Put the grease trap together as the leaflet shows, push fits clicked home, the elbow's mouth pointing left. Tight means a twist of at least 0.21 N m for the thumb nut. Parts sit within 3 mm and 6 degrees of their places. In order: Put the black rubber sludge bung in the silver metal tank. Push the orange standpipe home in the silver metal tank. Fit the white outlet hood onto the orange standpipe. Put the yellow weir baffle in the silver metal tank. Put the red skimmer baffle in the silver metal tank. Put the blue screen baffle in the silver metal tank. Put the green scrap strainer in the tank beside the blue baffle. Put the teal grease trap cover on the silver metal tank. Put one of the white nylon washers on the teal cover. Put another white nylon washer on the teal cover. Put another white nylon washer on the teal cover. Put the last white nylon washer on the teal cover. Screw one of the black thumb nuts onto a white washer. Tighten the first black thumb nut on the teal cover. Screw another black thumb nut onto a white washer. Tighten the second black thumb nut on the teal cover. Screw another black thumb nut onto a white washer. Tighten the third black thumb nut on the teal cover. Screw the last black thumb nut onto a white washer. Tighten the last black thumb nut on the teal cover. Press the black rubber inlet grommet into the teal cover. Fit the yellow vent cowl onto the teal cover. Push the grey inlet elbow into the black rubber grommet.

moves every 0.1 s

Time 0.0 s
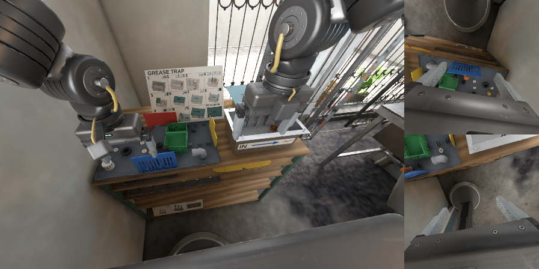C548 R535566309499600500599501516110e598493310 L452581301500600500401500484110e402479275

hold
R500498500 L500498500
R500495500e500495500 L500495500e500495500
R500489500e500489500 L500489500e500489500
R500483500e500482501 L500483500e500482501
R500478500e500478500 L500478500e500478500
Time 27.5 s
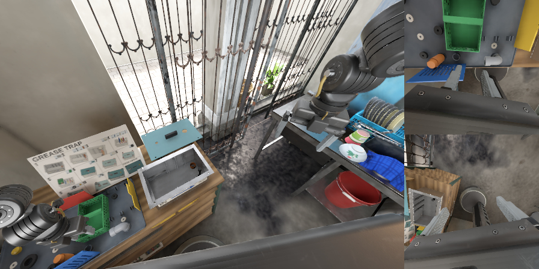C548 R574588320500600500589500455110e629506295 L386664265500600500594500534045e341561238

L452510468500483501500
L456509470500484500500
L461509474500486500500
L468509479500489500500
L480510487500493501500
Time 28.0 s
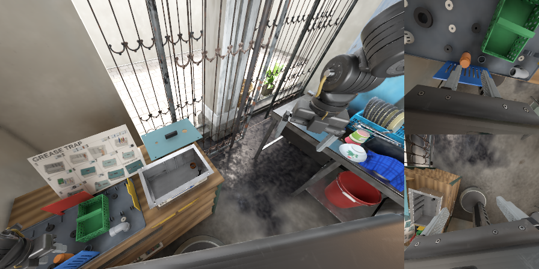C548 R574588320500600500589500455110e629506295 L366668251500600500583500556045e341558212

L488511492500496501500
L496508498
hold
hold
hold
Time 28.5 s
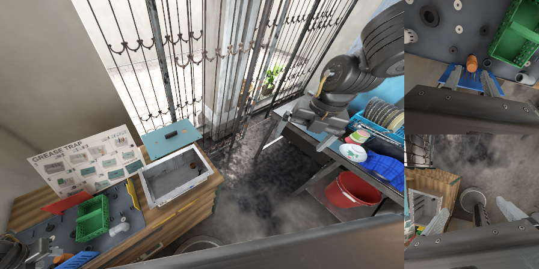C548 R574588320500600500589500455110e629506295 L363672249500600500581501559045e341558211

hold
hold
L500507500
L501515500
L501521500
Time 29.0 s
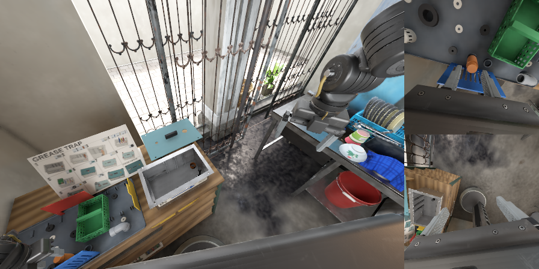C548 R574588320500600500589500455110e629506295 L363674249500600499581501559045e341558214

L501522500
L500520500
L500515499
L500508500
L500503500
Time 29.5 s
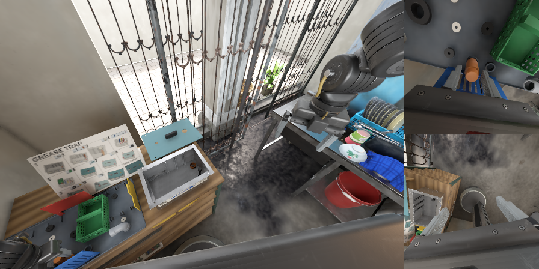C548 R574588320500600500589500455110e629506295 L363682249500600499581501559045e341562220

hold
L500500500501500500460
L500500500501500499460
L500500499500500499460
L500500499500500500461
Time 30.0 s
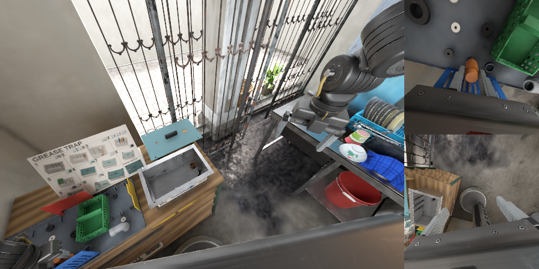C548 R574588320500600500589500455110e629506295 L363683249500600500581500559031e341562220

hold
hold
hold
hold
L500490500
L501478501
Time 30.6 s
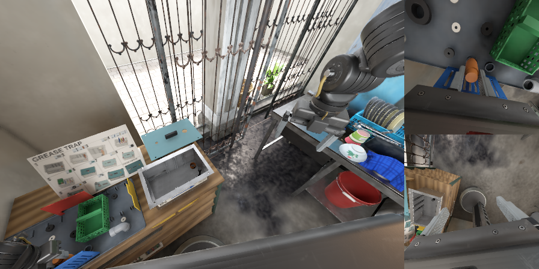C548 R574588320500600500589500455110e629506295 L363681249500600500581500559030e341561219

L504463504500498500500
L510453508500496500500
L520454518499493500500
L531460527499490500500
L539472536499487500500
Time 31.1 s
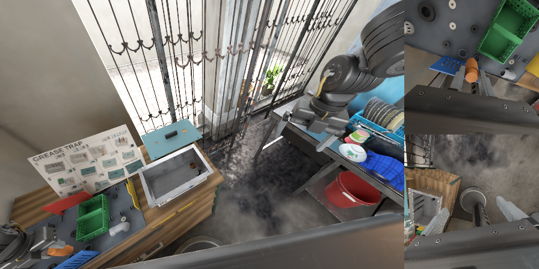C548 R574588320500600500589500455110e629506295 L372661257500600500574500567030e341557215

L543480541500485500500
L546485542500484500500
L547485541500484499500
L547485540500484499500
L547486540499484499500e522499579
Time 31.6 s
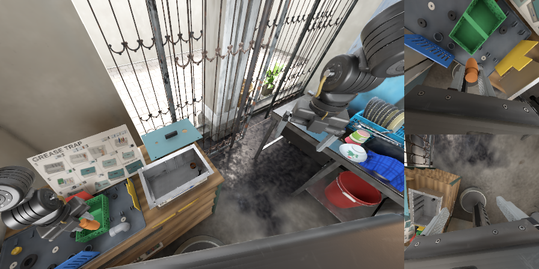C548 R574588320500600500589500455110e629506295 L393653276500600501554499584030e343561246

L546487541499484500500e529493580
L547488542500484500500e534485578
L546489542500484500500e541481572
L546490541500484500500e542483564
L547490541500484500500
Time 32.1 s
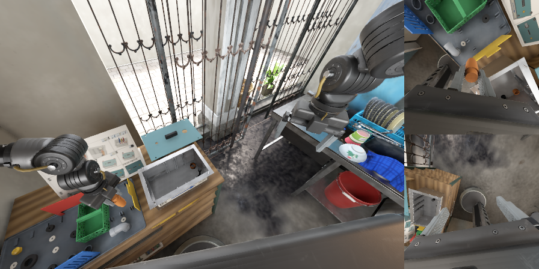C548 R574588320500600500589500455110e629505295 L415648296500600500530500595030e359555282

L546491540500484500500
L546491541500484499500
L547492541500484499500e549484540
L547494541501484499500e552482537
L546494541501484500500e551487532
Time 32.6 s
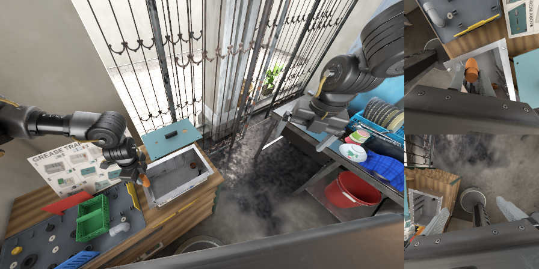C548 R574588320500600500589500455110e629506295 L437645316500600500504500600030e382549303

L546495541500484500500
L546495541500484500500
L545495541501484500500
L546497541501484500500
L547498542501484499500
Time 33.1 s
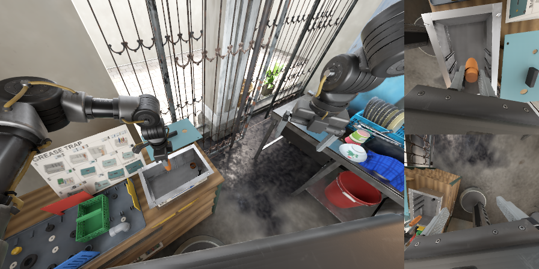C548 R574587320500600500589500455110e629505295 L459643336500600500477500597030e406549315

L546500541500484500500
L546505541500484500500
L544511539501485500500
L540524536501486500500e561520502
L532537530501488500500e558529499
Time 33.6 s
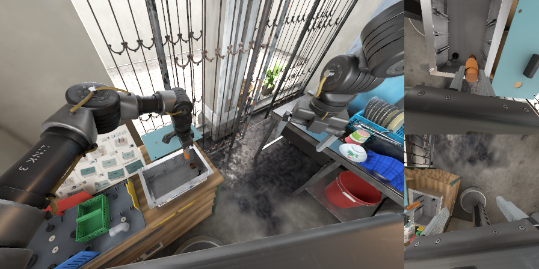C548 R574588320500600500589500455110e629506295 L480649355500600499453501588030e433555320

L522548521501492500500
L512553512502496500500
L504550505
L499543501501500500500
L498531500
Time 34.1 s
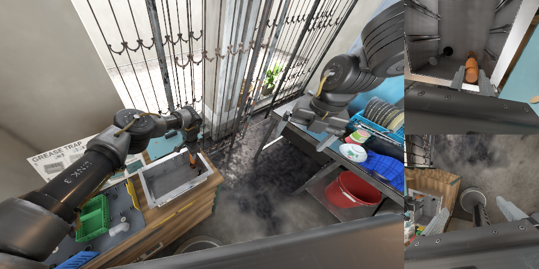C548 R574588320500600500589500455110e629505295 L485671359500600500448500586030e451572316

L499521500
L499511500
hold
hold
hold
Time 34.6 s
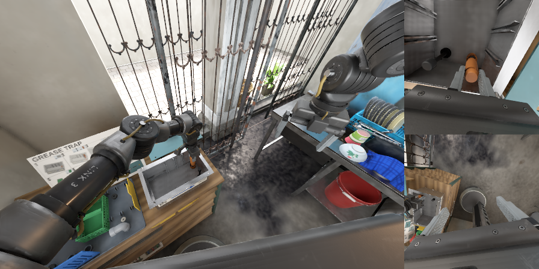C548 R574588320500600500589500455110e629506295 L485675359500600500448500586030e453576315

hold
hold
L500502500
L500505500
L500508499
L499507500
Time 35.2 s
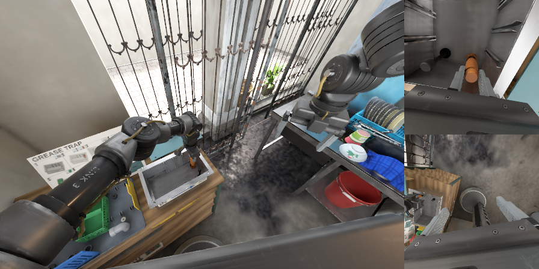C548 R574588320500600500589500455110e629506295 L485676360500600500448500586030e454578314

hold
hold
hold
hold
L500502500
L500503500
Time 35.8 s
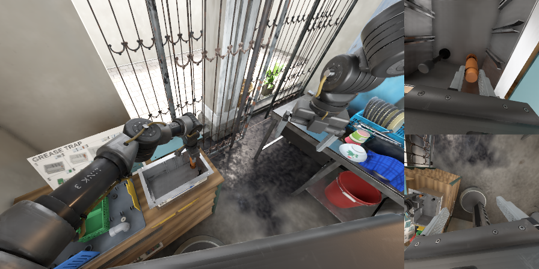C548 R574588320500600500589500455110e629506295 L485677360500600500449500586030e455578314

L500506500
L499508500
L499510500
L500512500
L500514500
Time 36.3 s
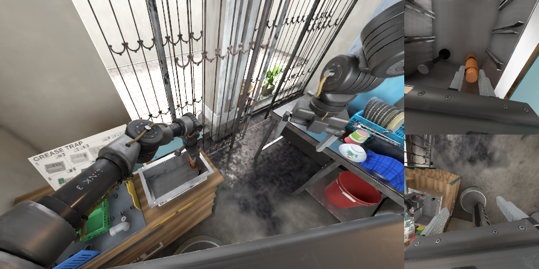C548 R574587321500600500589500455110e629506296 L484678361500600500448500586030e456579315

L501516500
L501519500
L502520501500500500500
L502520501
L502520501
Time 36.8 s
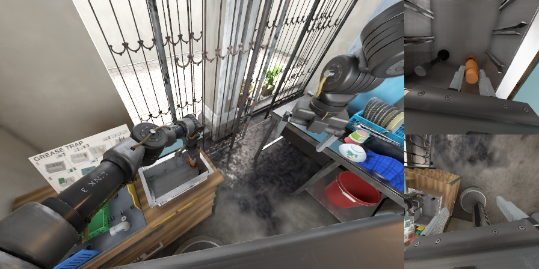C548 R574587321500600500589500455110e629506297 L484679361500600500448500585031e459581314

L502520500
L502517501
L502514501
L502511501
L503509501
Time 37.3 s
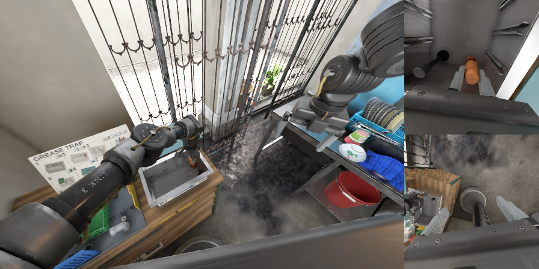C548 R574587321500600500589500455110e629506296 L484680360499600500448499585030e459582313

L503507501
L503506501
L502505501
hold
hold
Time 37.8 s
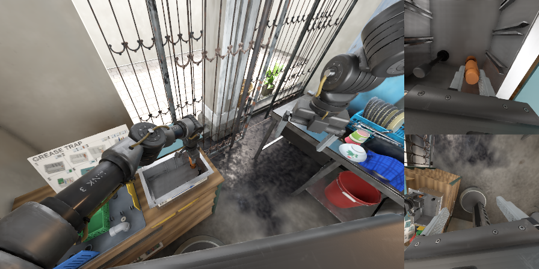C548 R574587320500600500589500455110e629506295 L484680360499600500448500585030e458581313

hold
L503500501
L504496502
L507494503500500501500e509487501
L502494500497500504500e521481501
L498495497496501506500e521481499
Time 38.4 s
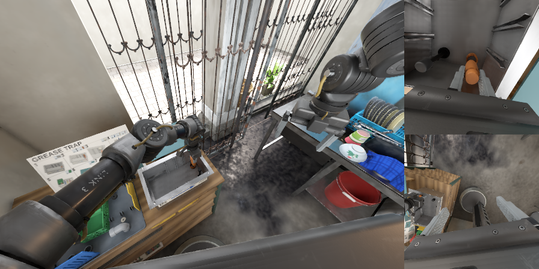C548 R574588320500600500589500455110e630506294 L486679360498600499448500585030e461577312

L494497497
hold
R498500501
R498500501 L500501501
hold
